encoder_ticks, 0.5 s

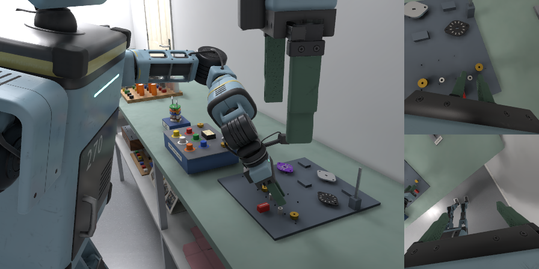R joints -2 139 35 99 137 -90 32, 397 -312 442, 0 0 -100, 0 -100 0, 110. L joints 100 33 -110 112 -134 66 88, 493 118 60, 49 -5 -87, -11 -99 0, 25. Torso joints 490. Base. Camera 325 -639 547, -3 93 -37, 100 2 -4
2020,3629,2444,3177,3608,1020,2412,110,3184,2422,792,3322,521,2801,3046,25,490,0,0,2048

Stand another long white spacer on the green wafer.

2019,3628,2444,3177,3608,1020,2412,110,3149,2415,785,3298,485,2785,3052,25,490,0,0,2048
